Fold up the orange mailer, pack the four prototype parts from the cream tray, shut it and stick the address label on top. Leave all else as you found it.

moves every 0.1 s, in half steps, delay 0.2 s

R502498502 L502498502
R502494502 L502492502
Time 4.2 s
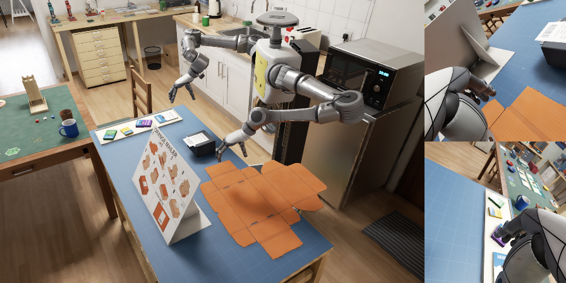C536 R456699621500600500401500485104t509490633i525612635m507613635r489613631e468643712 L519714515500600500599500514103t509510633i525388635m507387635r489387631e629644500

R502480502e500484498 L502480502e496480497
R502464502e500466498 L502464502e496462497
R503452505e500456498 L504450503e498456500
R503450505e500458500 L504448503e498460500
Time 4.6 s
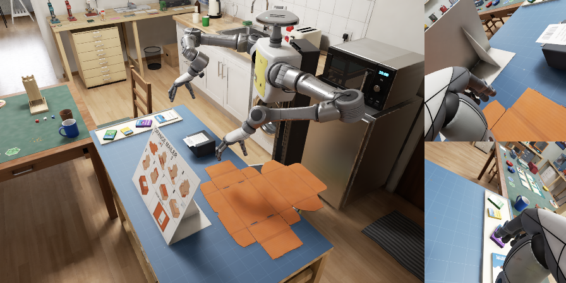C536 R456696621500600500401500486104t509490633i525612635m507613635r489613631e468642711 L519711515500600500599500514103t509510633i525388635m507387635r489387631e629642500

R502450502e500456498 L502450502e496458499
R502460502e500462498 L502460502e494460497
R502462502e500464498 L502462502e494460497
R502462502e498462498 L502460502e494456497
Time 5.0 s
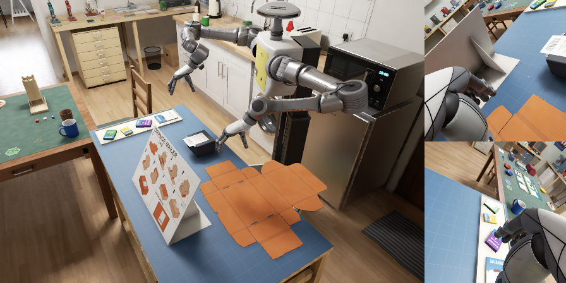C536 R456686621500600500401500486104t509490633i525612635m507613635r489613631e468631712 L519701515500600500599500514103t509510633i525388635m507387635r489387631e629633500

R502472502e498470498 L502470502e492460497
hold
R502498502
R502498502
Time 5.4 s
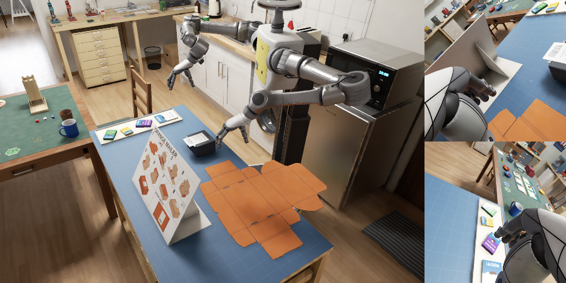C536 R456679621500600500401500486104t509490633i525612635m507613635r489613631e467624712 L519694515500600500599500514103t509510633i525388635m507387635r489387631e629624500

hold
hold
hold
B499504502
B498510504
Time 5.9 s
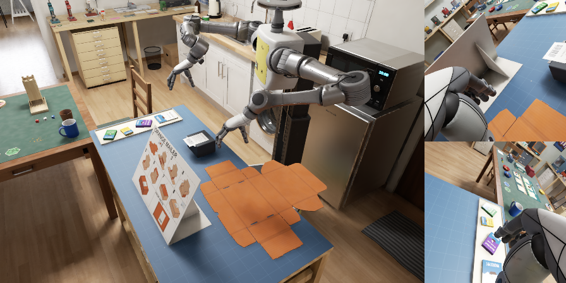C536 R456680621500600500401500486104t509490633i525612635m507613635r489613631e467623712 L519695515500600500599500514103t509510633i525388635m507387635r489387631e629624500

B497517506
B496524509
B494531512
B493536514
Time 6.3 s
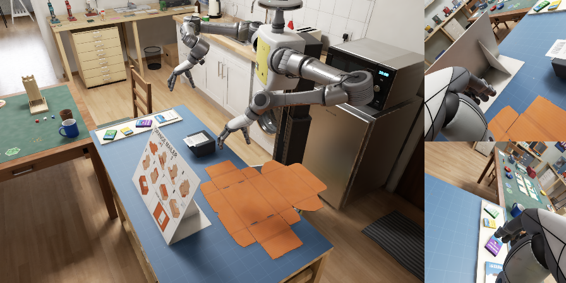C536 R457680617500600500401500484104t509490633i525612635m507613635r489613631e468623706 L521694511500600500599500515103t509510633i525388635m507387635r489387631e632624497

B492541516
B492546518
B491551519
B489555521
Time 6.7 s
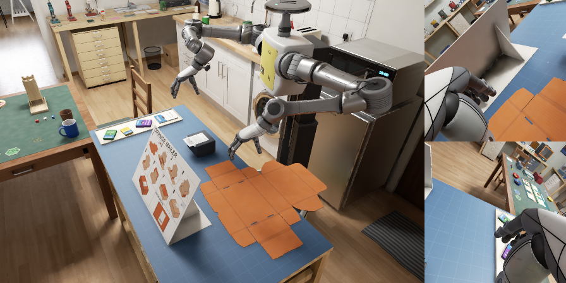C536 R464679595500600500402500480104t509490633i525612635m507613635r489613631e471623686 L533694493500600500598500520103t509510633i525388635m507387635r489387631e644624483

B488558522
B489560523
B489561524
B488562524
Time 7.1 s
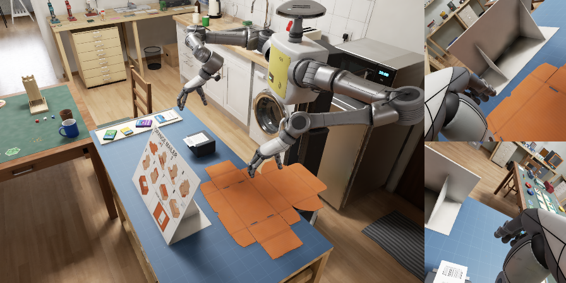C536 R476680564500600500403500474104t509490633i525612635m507613635r489613631e477623655 L551695466500600500597500526103t509510633i525388635m507387635r489387631e662624464

B488562524
B488561524
B488560523
B489558522
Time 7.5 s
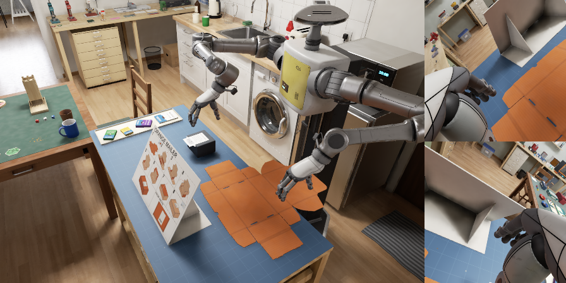C536 R492680530500600500406500467104t509490633i525612635m507613635r489613631e486623621 L574695437500600500594500533103t509510633i525388635m507387635r489387631e685624443

B489555521
B490550520
B491546518
B492541516
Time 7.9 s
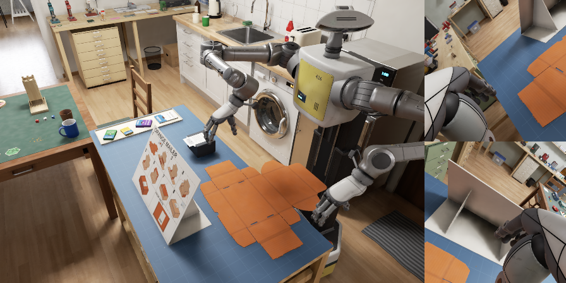C536 R509679498500600500408500461104t509490633i525612635m507613635r489613631e497623589 L597695412500600500592500539103t509510633i525388635m507387635r489387631e708624426

B493536514
B495530511
B496524509
B497517507
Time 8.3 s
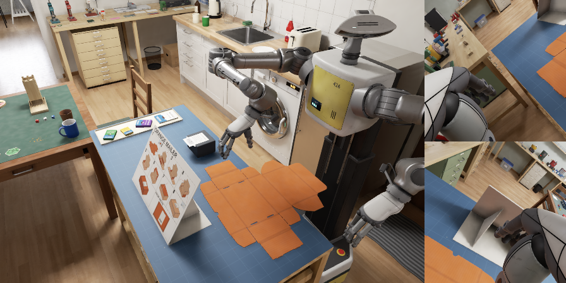C536 R523679477500600500410500456104t509490633i525612635m507613635r489613631e507623567 L616695395500600500590500544103t509510633i525388635m507387635r489387631e725624414

B498510504
hold
hold
hold
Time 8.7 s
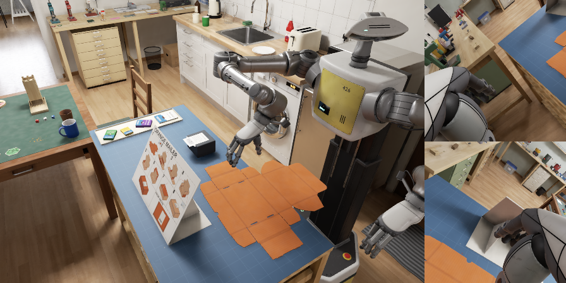C536 R529679467500600500411500454104t509490633i525612635m507613635r489613631e511623557 L624695387500600500589500546103t509510633i525388635m507387635r489387631e732624409

hold
hold
hold
hold
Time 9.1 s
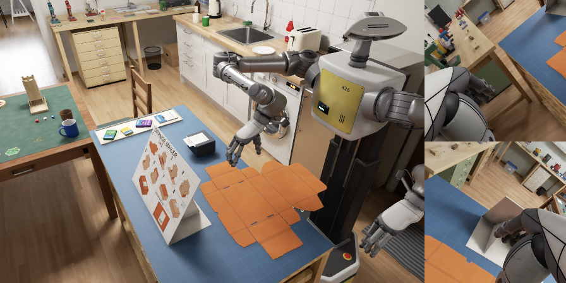C536 R529680468500600500411500454104t509490633i525612635m507613635r489613631e511623557 L623694388500600500589500546103t509510633i525388635m507387635r489387631e732624409

hold
hold
Li499500500m500502500
Li497500500m499521498r499511501
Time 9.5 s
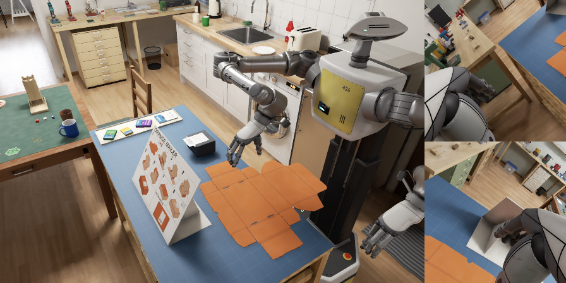C536 R529679467500600500411500454104t509490633i525612635m507613635r489613631e511623557 L624694388500600500589500546103t509510633i525388635m507387635r489387631e732624409

Li494500500m498547484r499545493
Li493500500m500558458r500563468
Lm501541454r501553444
Lm502517468r502524450
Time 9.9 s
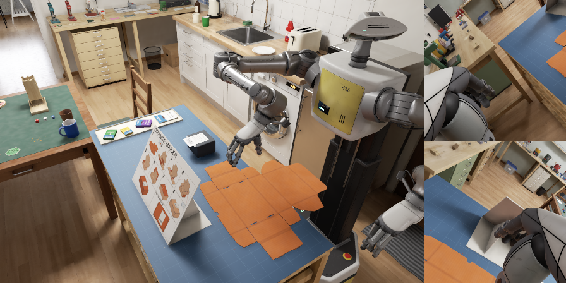C536 R529679467500600500411500454104t509490633i525612635m507613635r489613631e511623557 L623694388500600500589500546094t509510633i522388635m505412632r488405632e732624409

hold
Lm500501493
L502498502m500500495
Ri499500500m500498500
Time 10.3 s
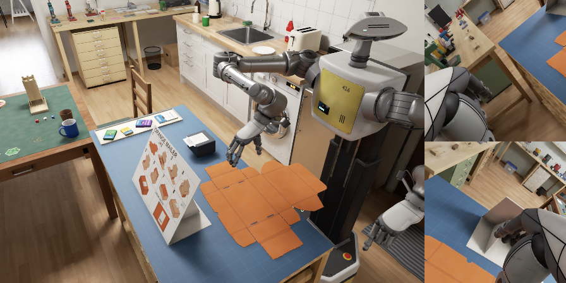C536 R529679468500600500411500454104t509490633i525612635m507613635r489613631e511623557 L623694388500600500589500546072t509510633i517389635m507453585r489457573e732624409

Ri497500500m499479498r499489501 Lr500499499
Ri494500500m498453484r499455493
Ri493500500m500442458r500437468
Rm501459454r501447444
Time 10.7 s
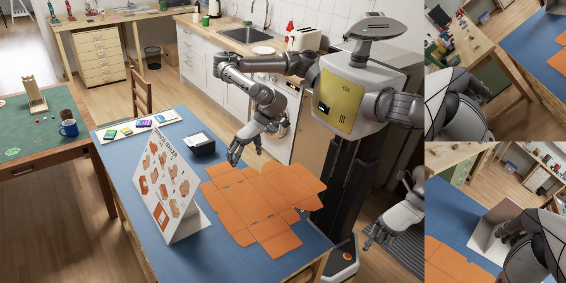C536 R529679468500600500411500454103t509490633i524612635m506606635r488610632e511623557 L623694388500600500589500546072t509510633i517389635m507453581r489457572e732624409

Rm502483468r502476450
hold
Rm500499493
Rm500500495r500501498
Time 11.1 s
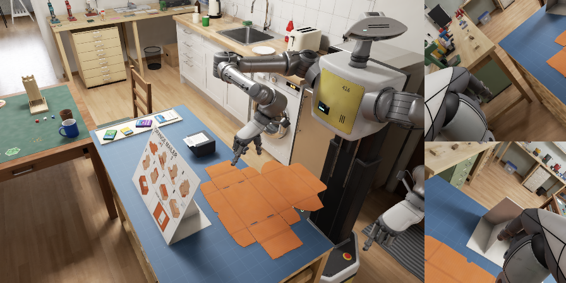C536 R529679468500600500411500454073t509490633i517611635m506548588r489543580e511623557 L623694388500600500589500546072t509510633i517389635m507453581r489456571e732624409

hold
R502500502498504498500
R502502500495508495500
R504502499489512492500e500506500
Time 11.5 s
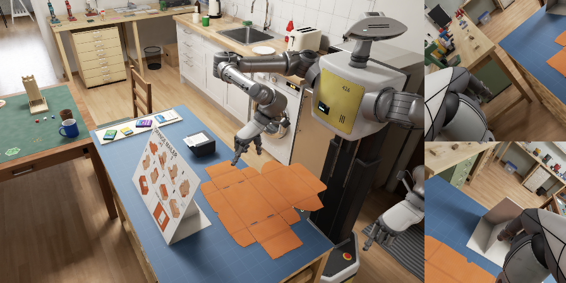C536 R529679468500600500411500454073t509490633i517611635m507547581r489543572e511623557 L623694388500600500589500546072t509510633i517389635m507453581r489456571e732624409

R505504497486518487500
R505506495485524483500e500510500
R505506493481530480500
R503506492480536478500e497518506
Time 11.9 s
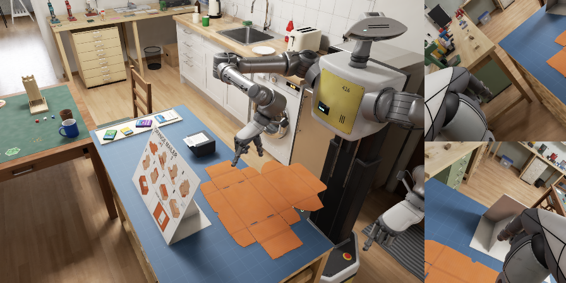C536 R530680466506600493407503463073t509490633i517610635m507547581r489544572e511625557 L624694388500600500589500546072t509510633i517389635m507453581r489456571e733624409

R503508492478540476500e498518502
R504510491475546471500e497520506 Le496494497
R502512490473552469500e499526508
R499510492473556467500e497526508
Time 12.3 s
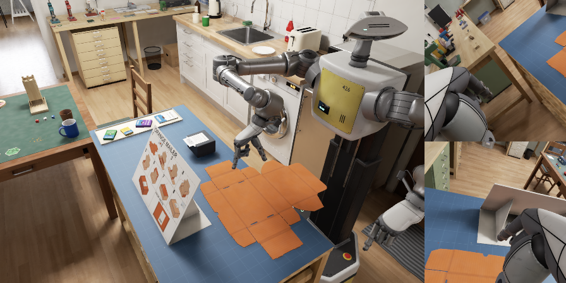C536 R531682463518595475402516487073t509490633i517610635m507547581r489544572e510628558 L623694388500600500589500546072t509510633i517389635m507453580r489456571e732623409

R497508491472560462500e498526510
R493512493473566460500e500528512 Le496504497
R491512496473572459500e498526512
R490514500475576457500e501532508
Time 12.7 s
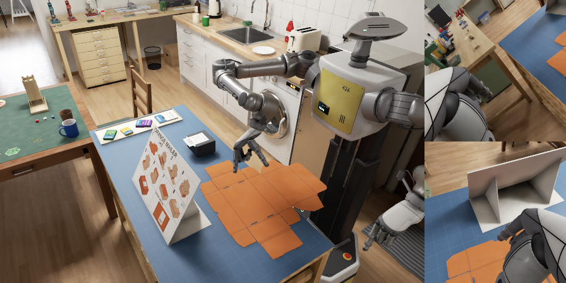C536 R531684459525581447412542522073t509490633i517610635m507547581r489544572e510634560 L624695388500600500589500546072t509510633i517389635m507453580r489456571e732623409

R487516502478578455500e500534510
R487520506478580453500e503532509
R486522508480582452500e502534511
R488522512483584450500e502532513
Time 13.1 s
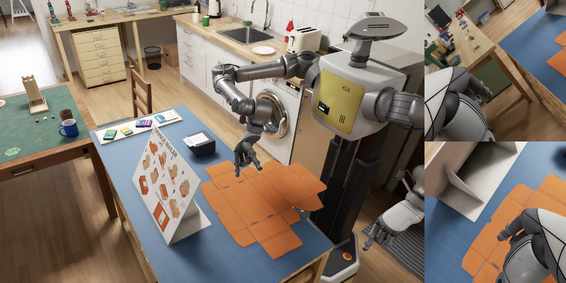C536 R528687457510562422453572552073t509490633i517610635m507547581r489544572e510640563 L623694388500600500589500546072t509510633i517389635m507453580r489456571e732624409

R489526516487586449500e501532514
R491528519489586449500e504532513
R494530519491586448500e503532515
R498530520493584448500e506536511
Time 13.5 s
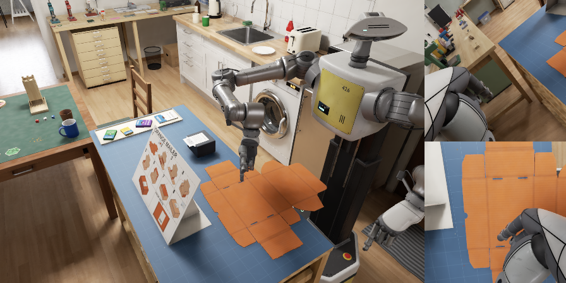C536 R524692459478554418519584550073t509490633i517610635m507547581r489544572e510647566 L623694388500600500589500546072t509510633i517389635m507453580r489456571e733624409

R502528523497582449500e506534513
R508528524499580447500e506530513
R511528520501578449500e506530513
R511524518503574452500e506528511
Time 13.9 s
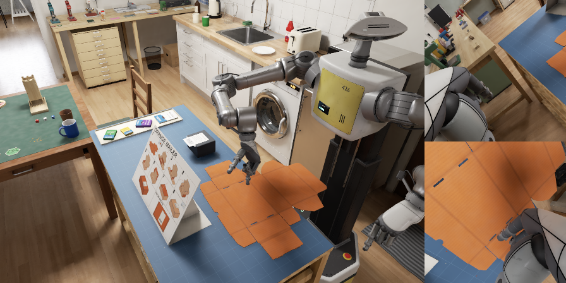C536 R522699464453564439573567515073t509490633i517610635m507547581r489544572e511654569 L623694388500600500589500546072t509510633i517389635m507453580r489456571e732624409

R513522517505570452500e506526513
R516518515504566454500e506524513
R516516513506562456500e508526512
R514512511506558458500e508526510
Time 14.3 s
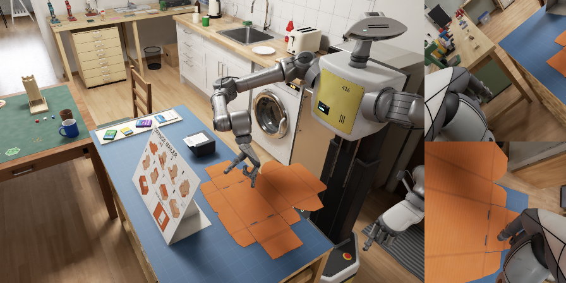C536 R525706468455584469588535467073t509490633i517610635m507547581r489544572e512660572 L623694388500600500589500546072t509510633i517389635m507453580r489456571e733624409

R515510507507552463500e506520509
R513508506506544467500e505516507
R513506504506540469500
R509504504505534472500
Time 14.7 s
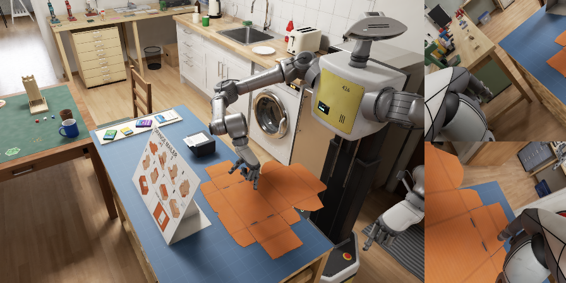C536 R529710471475596490572512432073t509490633i517610635m507547581r489544572e514665575 L623694388500600500589500546072t509510633i517389635m507453580r489456571e732624409

R508502503504528478500
R508502503503522484500
R506500503502514488500
R504498503501508492500
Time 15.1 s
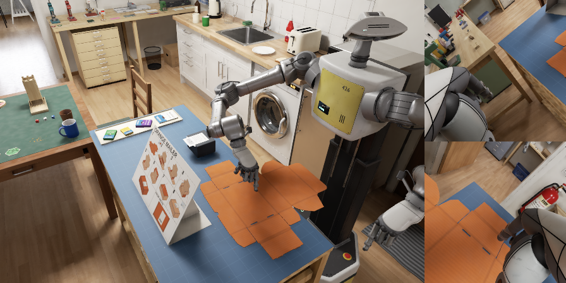C536 R532711472494600499553502415073t509490633i517610635m507547581r489544572e515668576 L623694388500600500589500546072t509510633i517389635m507453580r489456571e732624409

R502500502500504498500
hold
R502498502500500500500
hold
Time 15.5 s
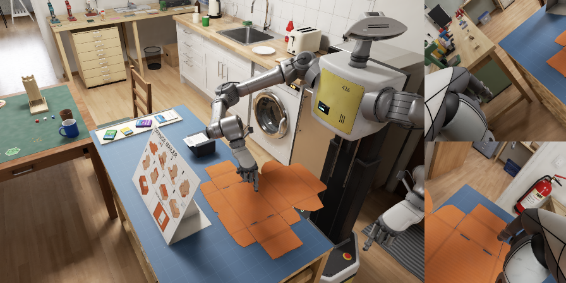C536 R532712472500600500546500411073t509490633i517610635m507547581r489544572e515669577 L623694388500600500589500546072t509510633i517389635m507453580r489456571e733624409

hold
hold
R501498504
R501498506
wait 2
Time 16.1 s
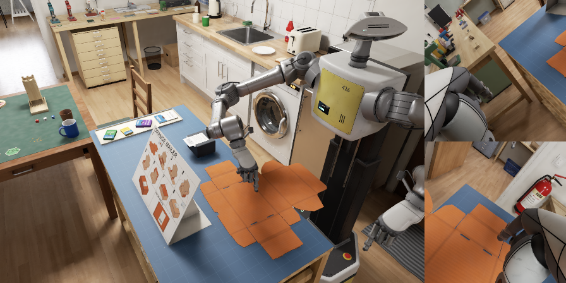C536 R533712472500600500546500411073t509490633i517610635m507547581r489544572e515669577 L623694388500600500589500546072t509510633i517389635m507453580r489456571e732624409

R505500505t500503501i499499500 L477502514497514504500t500497501i499501500e484518485
R509502506t501506501i499496501 L455506526495530507500t501494501i499504501e478528474
R507504505t502509500i500493500 L446506531492536509500t502491500i500507500e473530471
R509504506t502510500i500493500 L446506531492536509500t502490500i500507500e467528470
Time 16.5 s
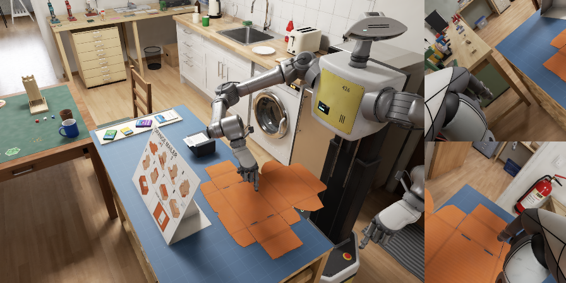C536 R533712472500600500546500411070t509491633i516608636m507547581r489544572e515669577 L620695389498600499592502539070t509509633i516392635m507453580r489456571e732625408

R511504508t500504501i500498501m500500499r500500499 L446506531494536509500t501490500i500507499e459512468
R509502508t501519501i501483501m500500497r500500497 L446506531494536509500t502490498i500508499e450486464
R509504508t500502500i500499499m500501500r501500500 L446508531494534509500t502490494i500509495e448470462
R509504508t500498498i500504498m500500501r500500501 L446506529494534511500t502490491i500510492e439462465
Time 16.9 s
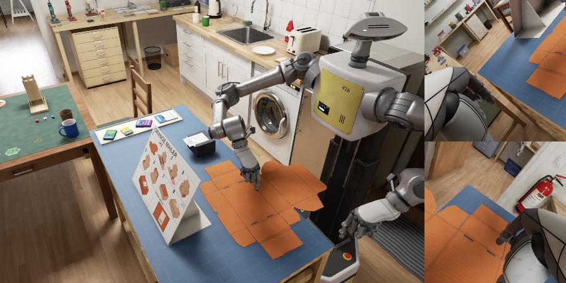C536 R535713473500600500546500411057t510501635i516602637m507547580r489544571e515670578 L607697395492600495599509512052t511496634i516402636m507453580r489456571e724630402

R509504506t499495499i500507499 L450506528494532509500t502491490i500509490e441462467
R507504505t500497499i500501499 L455506526497530508500t501496495i500506494
R507502505t500499500i500499500 L459504523497528508500t501497497i500504496
R507502507 L464504520497526508500i500504498e463512479
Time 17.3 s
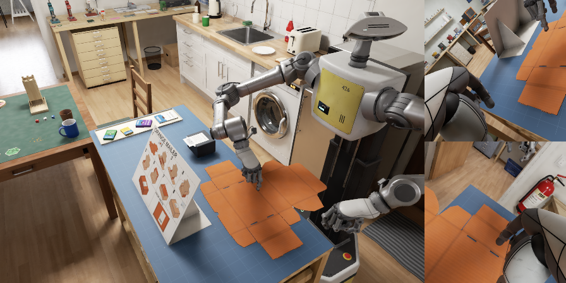C536 R537714474500600500546500411053t511504634i517600636m507547580r489544571e516671579 L595699401485599493598515487032t514483624i516415626m507453580r489456571e712623394

R507502505 L466504520497524508500
R507502505 L459506523497526508500t500498500
R509502506 L450508528495532507500t499500502i500502500
R509504508 L441512532495536507500t500493500i501509498m500500497r500500498
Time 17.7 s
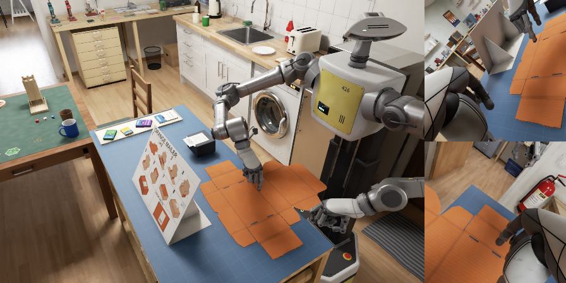C536 R538715475500600500546500411054t511503634i516599636m507547580r489544571e516671580 L586701405479597494593518468028t514481622i517420623m507453580r489456571e703624389

R507504507 L439514534497536506500t500498499i500499500m500500499r500501500
R507504507 L437514535497536506500t500496498i500503499r501500500
R509504508 L432516537495538507500t500502500i499495501m500500502r500500501
R511504508 L426522537495542505500
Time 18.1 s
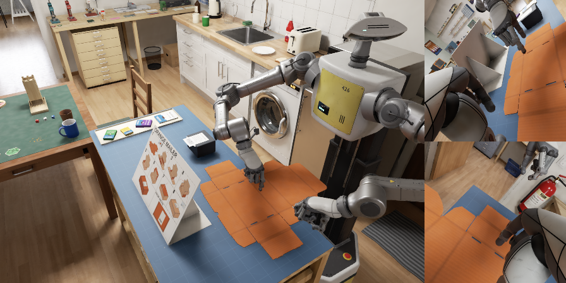C536 R539716475500600500546500411054t511503634i516599636m507547580r489544571e516672580 L573704412473596498580521444023t515477622i517423623m507453579r489457570e691635384

R511504508 L418526540495544503500
R509504506 L411528543497546504500
R507504505 L411530545497546504500
R509504508 L411532545498544502500
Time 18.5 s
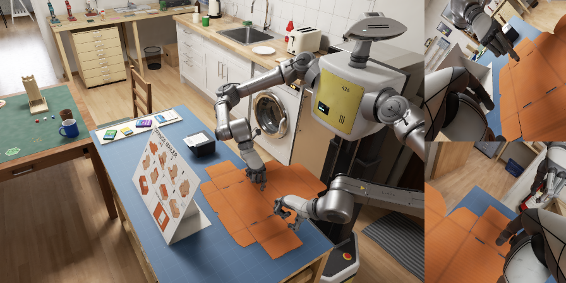C536 R541717476500600500546500411054t511503634i516599636m507547580r489544571e517673581 L556710420470595504557521421026t515479622i517420623m507453580r489456571e671650380

R511504508 L413534545498542500500
R509504508 L413536545498540500500
R509504508 L413536543496540499500
R509504508 L413536543496542499500
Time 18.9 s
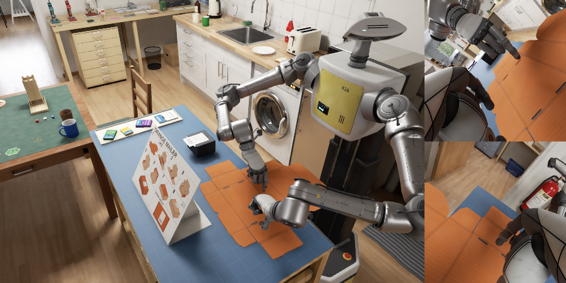C536 R543719477500600500546500411054t511503634i516599636m507547580r489544571e517673582 L536719430472595514527522406026t515479622i517420623m507453581r489456571e643665385

R511502506 L411538545496540499500
R509502506 L415536542496538497500
R509504506 L424532537496534497500
R509502506 L435528533496530499500
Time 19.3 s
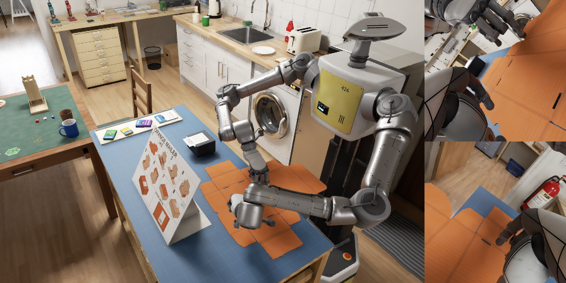C536 R545720478500600500546500411054t511503634i516599636m507547580r489544571e517674583 L516728440479595521496521402026t515479622i517420623m507453581r489456571e612671399

R508500503 L462516522496518501500
hold
hold
hold
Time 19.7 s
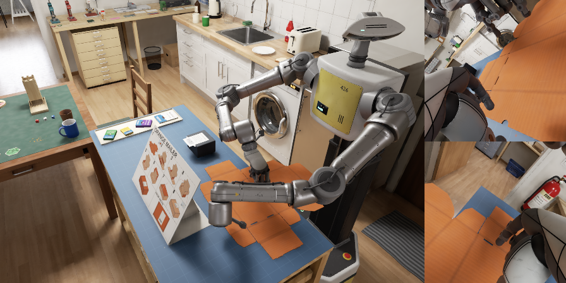C536 R545721479500600500546500411054t511503634i516599636m507547580r489544571e518675583 L504733446484596524478520405026t515479622i517420623m507453581r489456571e588669420

hold
hold
L504498503
R502498500
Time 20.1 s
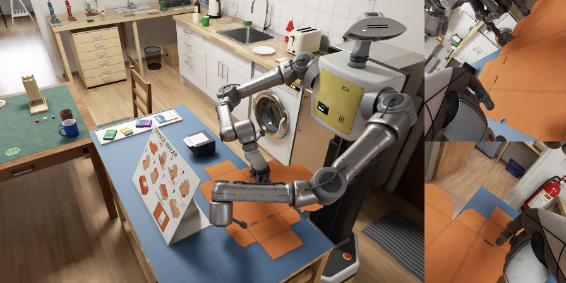C536 R546721479500600500546500411054t511503634i516599636m507547580r489544571e518675583 L505733445483596523478519404026t515479622i517420623m507453581r489456571e588669419

L506496501500500500500
hold
hold
hold
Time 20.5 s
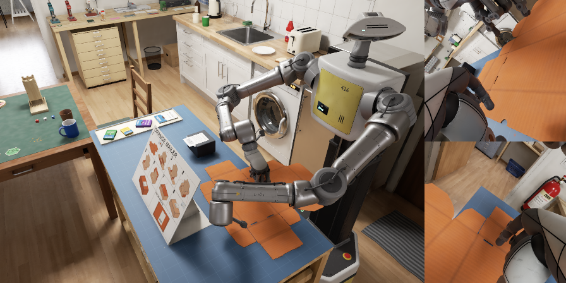C536 R546721479500600500546500411054t511503634i516599636m507547580r489544571e518675583 L505732445484596523478519404026t515479622i517420623m507453581r489456571e588669419

R504544503 L508520503
R506590503 L511540504e490510523
R508598503 L511548504e489512525
R506584503 L511544504
R502564500 L509528504
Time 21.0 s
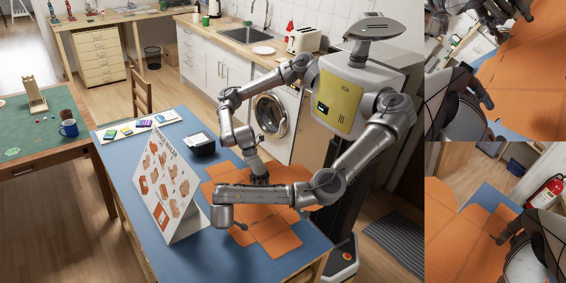C536 R546731479500600500546500411054t511503634i516599636m507547580r489544571e520680584 L506737446484596523478519404026t515479622i517420623m507453581r489456571e588670420

R498538498
R500522502
hold
Ri499501500
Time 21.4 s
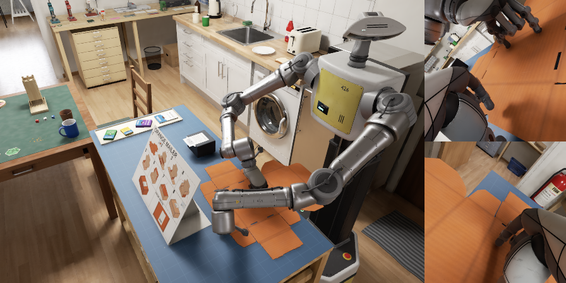C536 R546743479501600499546499411054t511502634i517598636m507547580r489544571e524686584 L507743446484596523478519404026t515479622i517420623m507453581r489456571e587673423

Ri499502500
L502498500
hold
R500526502 L502502500
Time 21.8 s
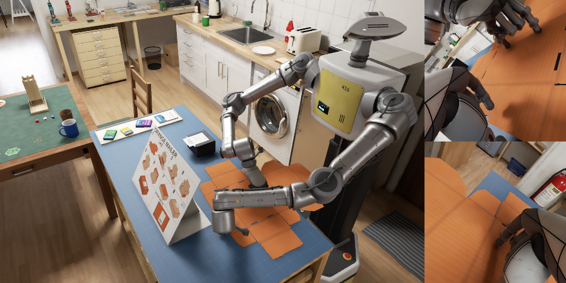C536 R546743479501600499546499411054t511502634i517598636m507547580r489544571e524687584 L507744446484596523478519404026t515479622i517420623m507453581r489456571e587673423

R500532502 L504510501
R499534504t500502501i498503500 L508512501
L509506504
Ri498504499 L513504504
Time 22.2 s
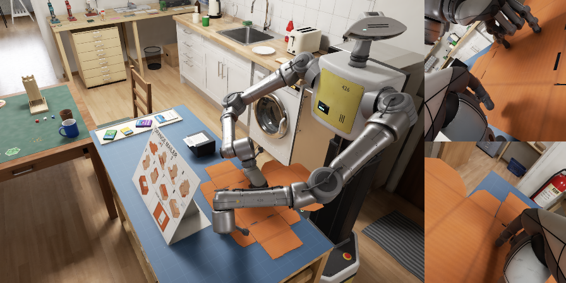C536 R547743479501600499546499411055t511501633i517597636m507547580r489544571e524687584 L507744447483596523478519404026t515479622i517420623m507453581r489456571e587673424

R497536504i499505499 L515504507
Ri499502499 L513500504
Rt500508501i500496501m500500499r500500499 L512494502
Rt500511500i500492501m500500496r500500497 L508488499505498497500t501496499
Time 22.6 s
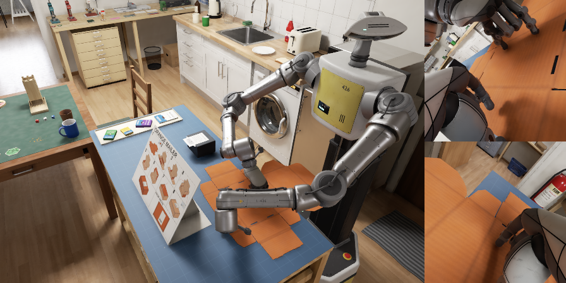C536 R547743478500600499546499411055t511501634i516597635m507547580r489544571e524687583 L509745448483596522478518404028t515481622i517420623m507453581r489456571e590675421

Rt500508500i500494501 L507478497509498496500t501494499
Rt501507500i500496500m500500497r500500497 L509468497514498492500t501492498
Rt500506501i499498501m500500497r500500497 L510462500518496491500t502491498
Rt500505501r500501497 L516458503524490490500t502489498
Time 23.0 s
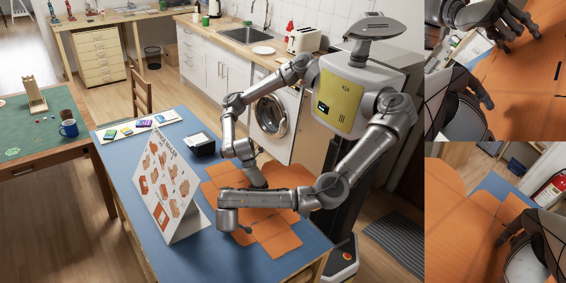C536 R547743478501600499546499411055t511502634i517597635m507547577r489544569e524687584 L510742448484595525478521405032t514485623i517420623m507453581r489456571e591675419

Rt500504501i499499501m500500499r500500499 L523454506528484489500t502491498e530506471
Rm500500501r500500501 L529458507526480490500t500501500e546512458
Rt500505501i500499500m500500502r500500502 L534464512519480493500
Rt501507501i500497500m500500501r500500501 L543474520511480494500t499503501
